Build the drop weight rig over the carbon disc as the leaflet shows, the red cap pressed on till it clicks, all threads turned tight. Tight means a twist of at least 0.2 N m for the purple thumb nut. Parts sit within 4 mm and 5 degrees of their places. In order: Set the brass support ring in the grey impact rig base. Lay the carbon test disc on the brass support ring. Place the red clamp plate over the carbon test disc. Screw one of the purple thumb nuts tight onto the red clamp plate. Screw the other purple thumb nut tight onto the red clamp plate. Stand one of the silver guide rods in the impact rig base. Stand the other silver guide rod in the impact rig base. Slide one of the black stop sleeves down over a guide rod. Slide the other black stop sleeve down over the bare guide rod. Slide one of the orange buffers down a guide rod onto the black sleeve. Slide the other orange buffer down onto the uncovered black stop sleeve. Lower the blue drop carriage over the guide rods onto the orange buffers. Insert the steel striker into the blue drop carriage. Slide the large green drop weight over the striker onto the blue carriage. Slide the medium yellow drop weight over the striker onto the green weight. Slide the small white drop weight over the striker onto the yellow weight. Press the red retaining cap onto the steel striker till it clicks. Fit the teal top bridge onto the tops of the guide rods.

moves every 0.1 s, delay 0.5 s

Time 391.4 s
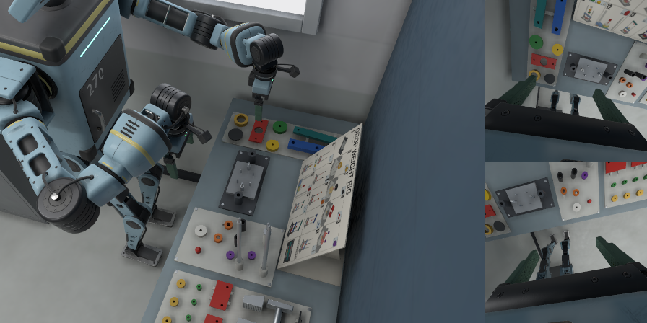C554 R460719409500600500474500403110e412681351 L517731469500600500475500403110e473704525

hold
B500499500
B501496500
B502492501
B503488501
B504485501
B505481501
B506477501
B507474502
B507472502
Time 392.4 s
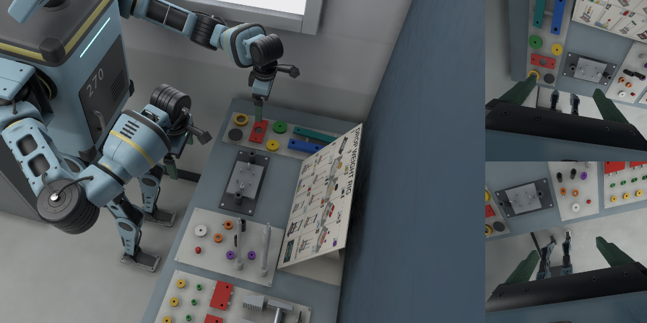C554 R460719407500600499474499403110e412681348 L517731467500600500475500403110e473704523

B508470502
B509467502
B509465503
B509463503
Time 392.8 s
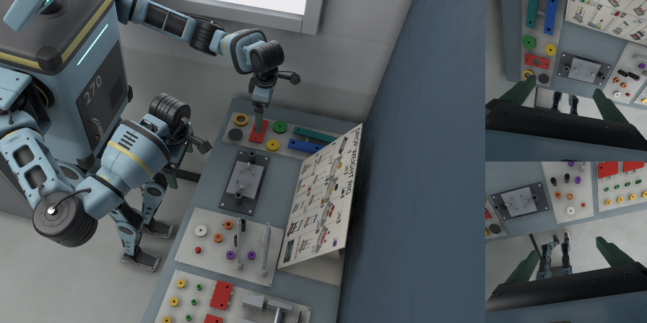C554 R461719399500600499474499403110e412681342 L517731460500600500475500403110e473704516

B510462502
B510461502
B510461503
B510461503
